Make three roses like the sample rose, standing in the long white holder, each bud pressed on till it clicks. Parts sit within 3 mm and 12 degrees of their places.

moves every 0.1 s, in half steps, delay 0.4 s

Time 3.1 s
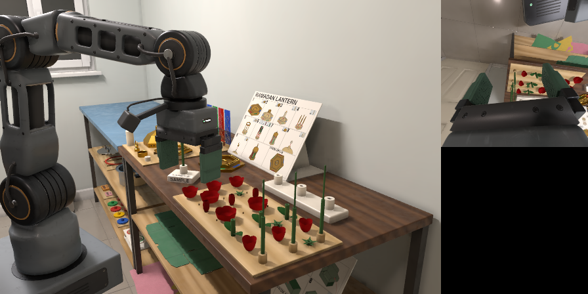C516 R484553396499600500427499568094e406497428

hold
R500496500
R500484500e500484500
R500470500e500468500
R500456500e500458500
R500448500e500458500
R500450500e500458500
R500454500e500458500
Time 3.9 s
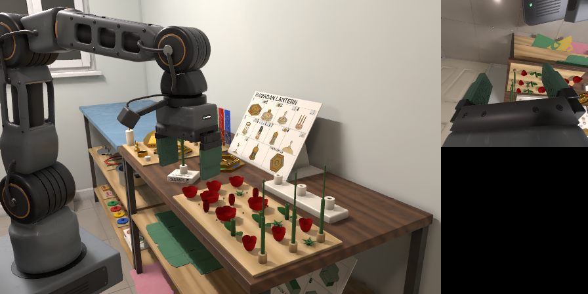C516 R484550396499600500427499568094e406494428

R500458500e500458500
R500460500e500458500
R500460500e500458500
R500458500e500458500
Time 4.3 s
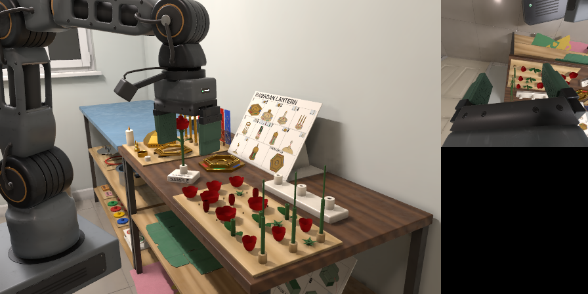C516 R484539396499600500427499568094e406485428

R500458500e500458500
R500460500e500458500
R500468500e500458500
R500480500e502466500
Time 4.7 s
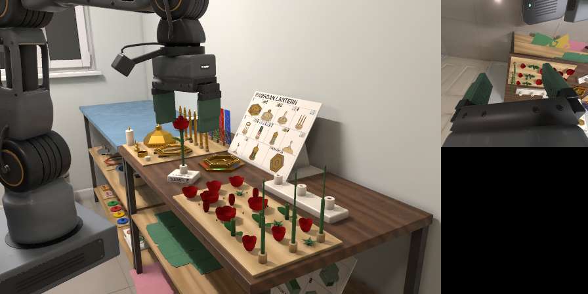C516 R484530396499600500427499568094e406476428

hold
hold
hold
hold
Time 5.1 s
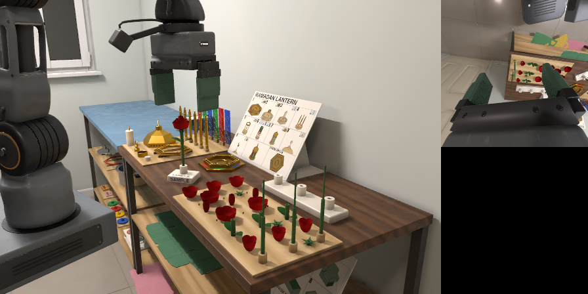C516 R484524396499600500427499568094e406467428

hold
B500500498
B500500492
B500500482
B500500471
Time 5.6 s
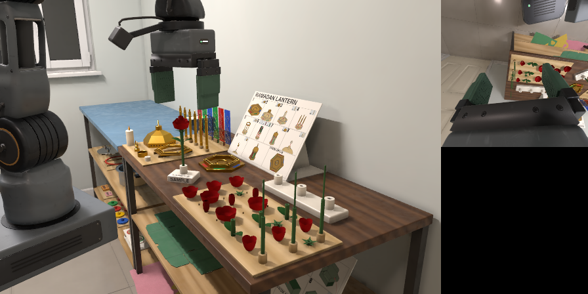C516 R484524396499600500427499568094e406467428

B500500461
R500500498 B500500452
B500500444
B500500437
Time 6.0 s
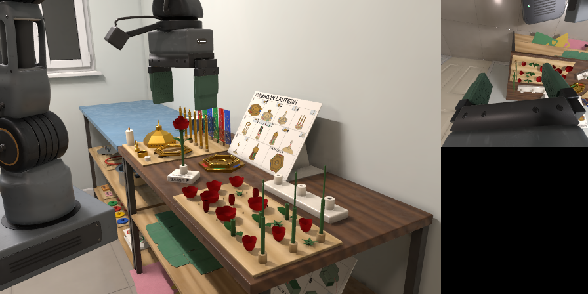C516 R483524391499600500430499571094e406467427

B500500431
B500500425
B500500421
B500500418
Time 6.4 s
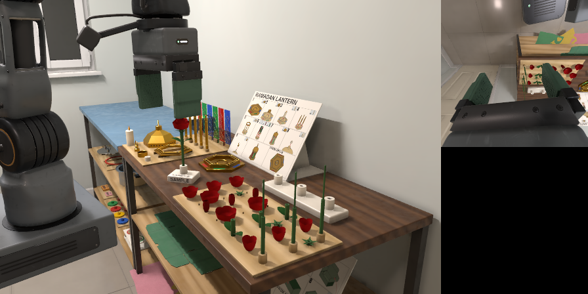C516 R477524377499600501442499581094e407467424

B500500417
B500500417
B500500418
B500500420
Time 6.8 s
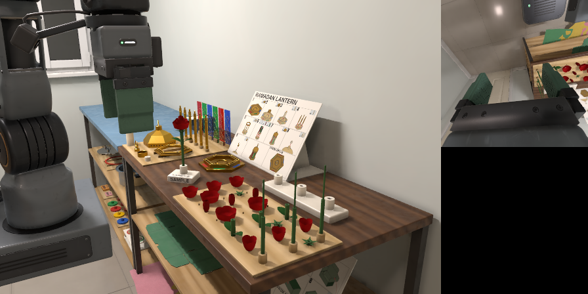C516 R465524358500600501462499592094e408467419

B500500423
B500500428
B500500434
B500500442
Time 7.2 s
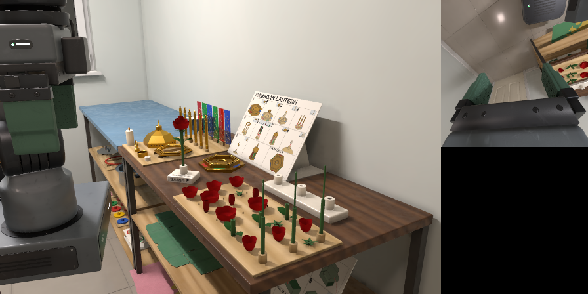C516 R448524341500600501485499599094e407467415

B500500450
B500500459
B500500468
B500500478
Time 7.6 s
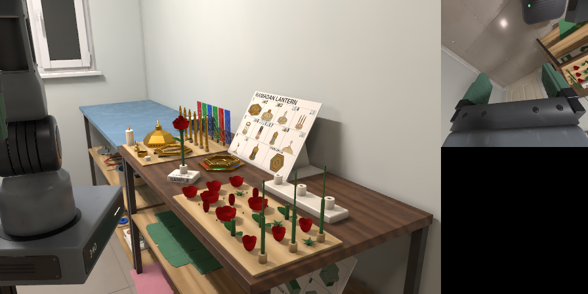C516 R431524331500600501505499600094e405467411

B500500488
R502500502 B501500499
B503500511
R502500500 B505500523
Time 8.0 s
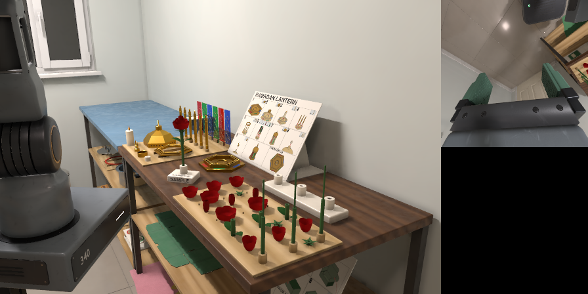C516 R422524327500600501515499599094e404467409

B508500535
R502500500 B511500546
B514501555
B516501563
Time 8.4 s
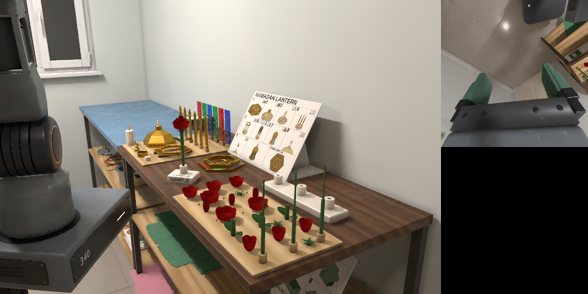C516 R425524328500600501512499599094e406467410

B517501570
B518501575
B520502579
R502500502 B521502581
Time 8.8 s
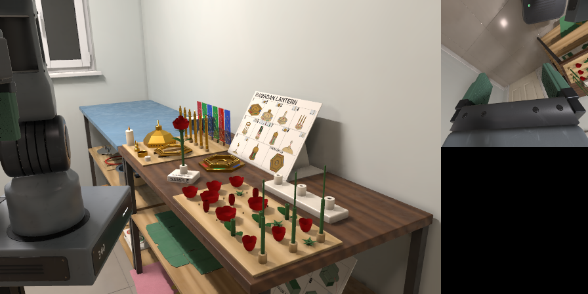C516 R444524334500600501497499600094e413467412

B521502580
B520502578
B519502576
B518501571
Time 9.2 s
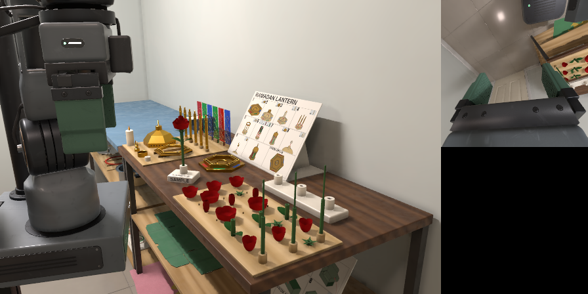C516 R471524349500600501474499597094e422467418

B516501564
B514501557
B512501549
R498500498 B510501537
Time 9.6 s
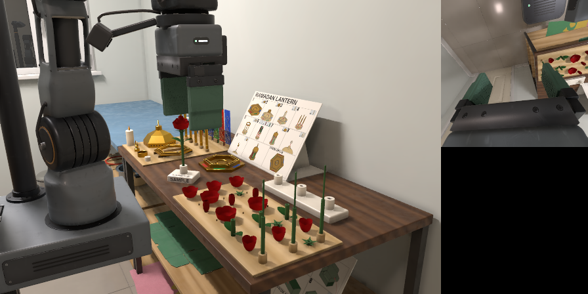C516 R493524369500600501453499588094e430467425

B507501526
B504500514
R498498498
R500498498
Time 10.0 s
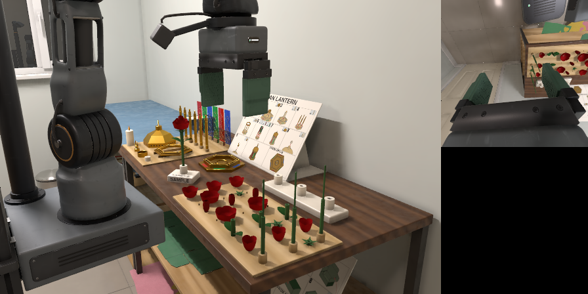C516 R504524385499600500441499581094e434467431

hold
hold
hold
R508506508500500500460
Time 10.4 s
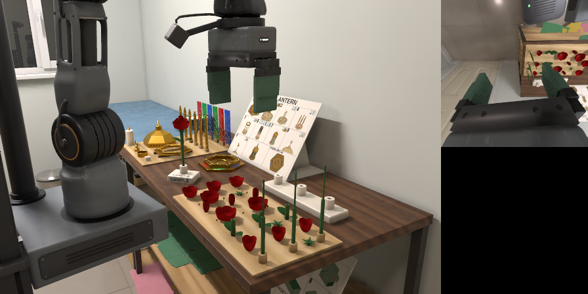C516 R506523387500600500439499579094e435467432

R517514519500502500460
R535528537500502500460
R548538554500502498500
R558548564500504498460
R563550571500506498460
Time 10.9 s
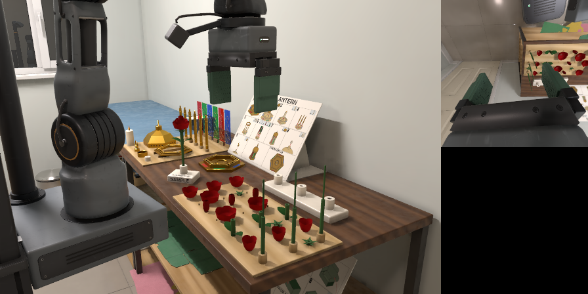C516 R507524388499600501439499579094e435467432

R567552573500504500460
R567554575500504500462
R567554575500504498500
R567554575502504498500
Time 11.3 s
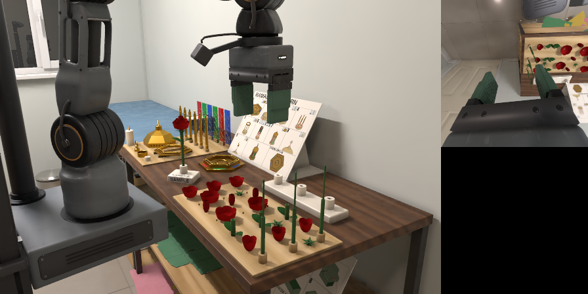C516 R517533399500600500441500581063e441468431

R567552573502504498500
R567552573500506500500
R565554575500506500500
R565554575502504498500
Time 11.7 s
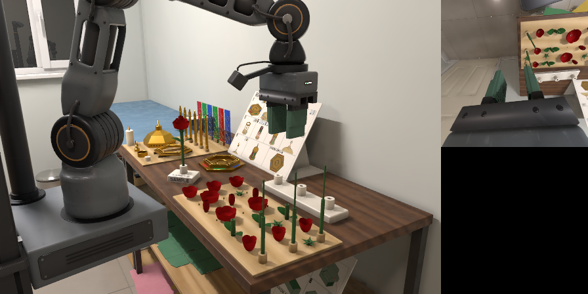C516 R532544415500600499444500583027e453471432

R561550568502504498500
R556544560
R540532544500502498500
R525518527500502498500
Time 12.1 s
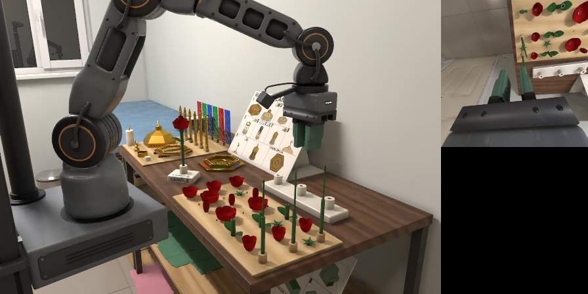C516 R545555431499600500447500585020e468478435

R512506510
hold
R502500500
hold
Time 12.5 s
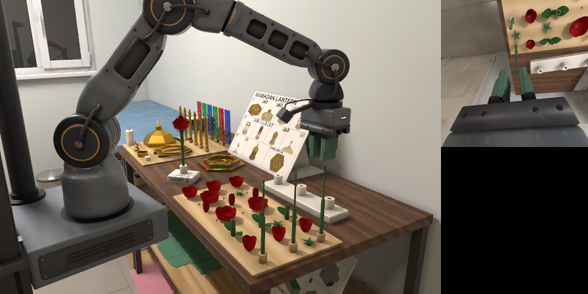C516 R555564442500600500449500586020e476484439

R500502500
R500512500
R500526502
R500544502
R500554500
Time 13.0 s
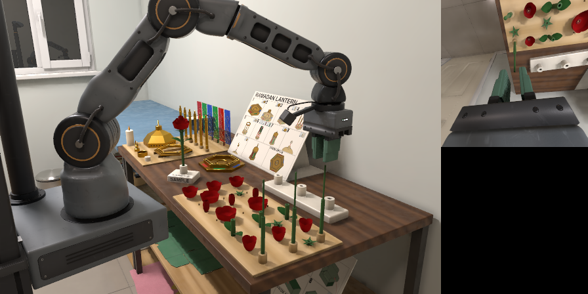C516 R556564442500600500449500586020e477484439

R500550500
R500534500
R500518500
hold
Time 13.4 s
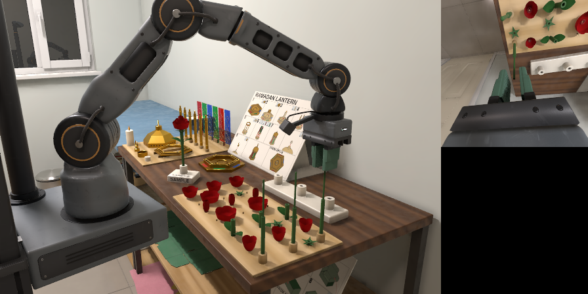C516 R556573443500600500449500586020e480486439

hold
R500500500500500500480
hold
hold
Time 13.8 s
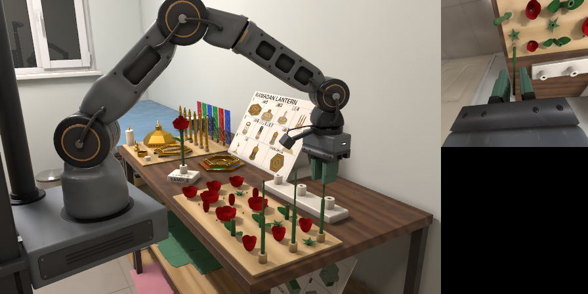C516 R556577443500600500449500586020e481488439

hold
hold
hold
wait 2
R498488500
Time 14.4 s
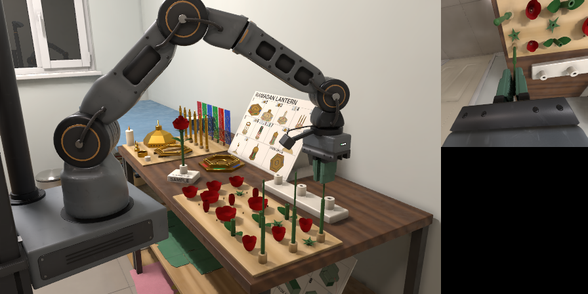C516 R556577443500600500449500586004e481488439

R498476500
R500464502
R500460506
R497468524
R492476546
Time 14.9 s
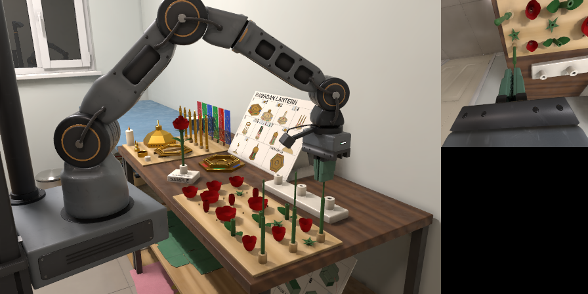C516 R556575443500600500449500586003e480487439

R489478572
R486476590
R486476600
R486480604
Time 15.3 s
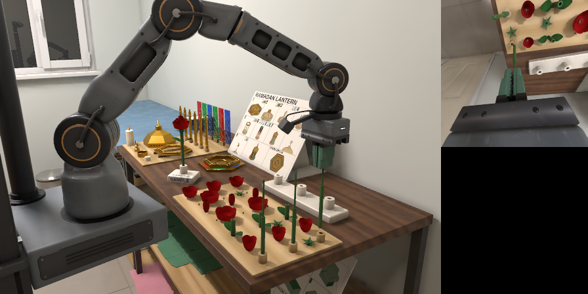C516 R556568448500600500449500586003e478485441

R484488603
R484492603
R484496603
R484500605
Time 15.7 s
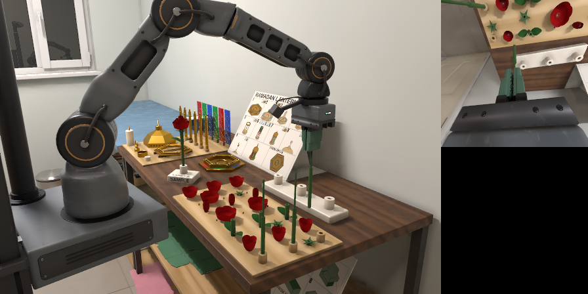C516 R553563468500600499449501586003e475484448

R486500606502500500500
R484500605
R484500603
R484500601
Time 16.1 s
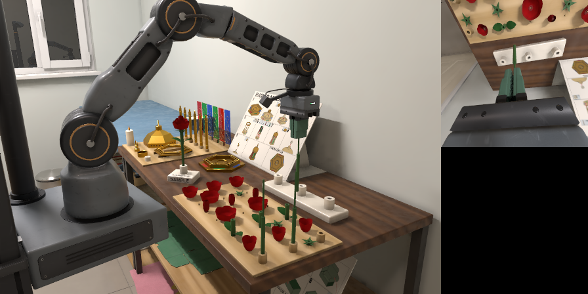C516 R549562490500600499449501586003e475487457

R486500596
R487500584
R492500560
R495500536
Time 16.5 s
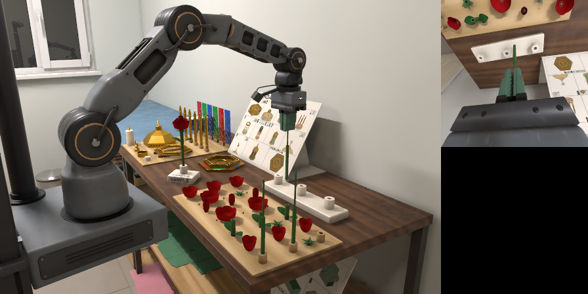C516 R546562512500600500449500586003e477493468

R497500516
hold
R500500500
hold
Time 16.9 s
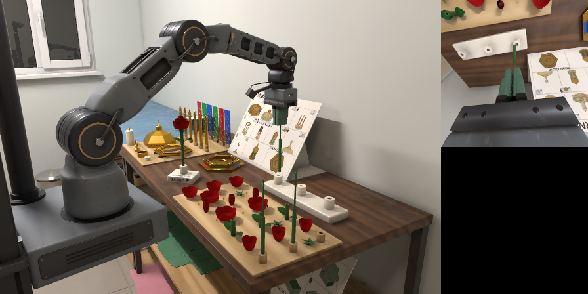C516 R544563525500600500449500586003e478499475

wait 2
R500508498
R500518498
R500524498
R498526500
R500530500
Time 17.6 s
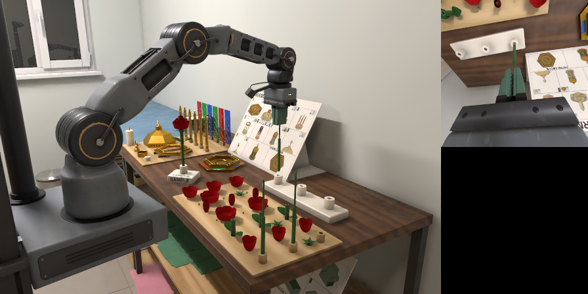C516 R544563526500600500449500586003e478499475

R500534500
R500530500
R500524500
R500514500
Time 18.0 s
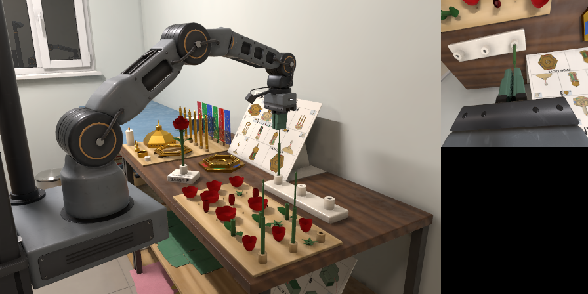C516 R544568526500600500449500586003e478500475

hold
hold
R500504500500500500513
hold
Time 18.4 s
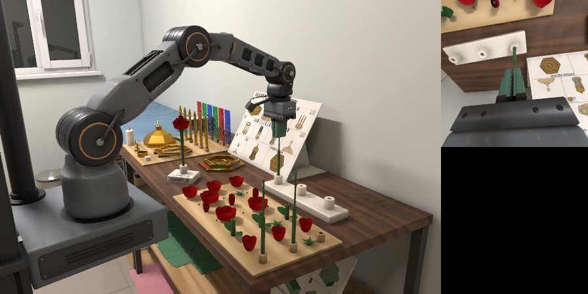C516 R544573526500600500449500586003e479501476

hold
hold
hold
hold
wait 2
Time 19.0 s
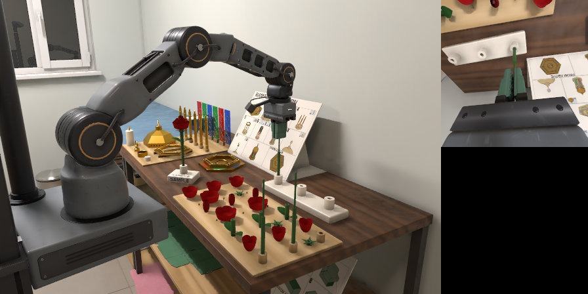C516 R544574526500600500449500586014e479501476

hold
hold
R500486500
R500470500
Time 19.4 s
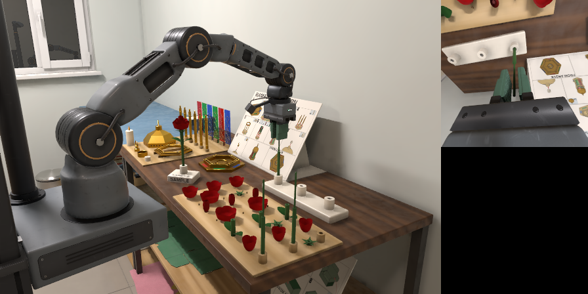C516 R544574526500600500449500586016e479501476

R500444500
R500426498
R500422492
R499434480
